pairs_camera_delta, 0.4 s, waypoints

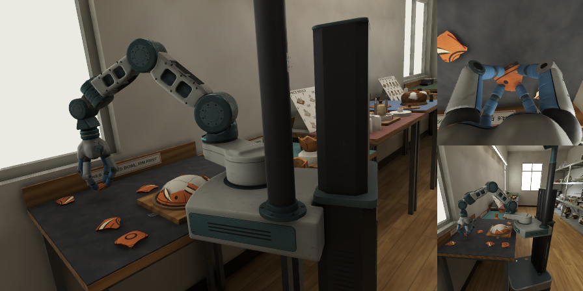R -415 128 1042, 11 96 24, -98 7 18, 40, tips 0 -29 156, 33 0 157, 0 31 156, -31 0 157. Base. Camera 371, -11 -97 -22

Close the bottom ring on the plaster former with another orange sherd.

position x=+22 y=-6 z=-13 rotation rx=+3.1 ry=+18.9 rz=-0.8 grip=-15 thumb thumb_x=+0 thumb_y=+11 thumb_z=-4 index index_x=-20 index_y=+0 index_z=-8 middle middle_x=+0 middle_y=-18 middle_z=-8 ring ring_x=+21 ring_y=+0 ring_z=-9 | base forward=+0 left=+0 turn_left=+0.0
